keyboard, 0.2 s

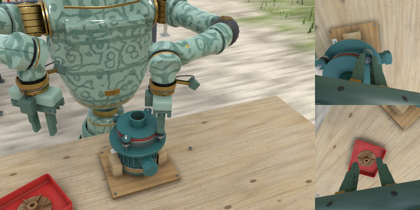R -269 480 553, -1 100 0, 97 1 -26, 36. L 28 520 622, 0 100 -1, -1 -1 -100, 12. Base. Camera 720, 2 58 81, 100 -4 0

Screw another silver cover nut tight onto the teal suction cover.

L> e25 x12
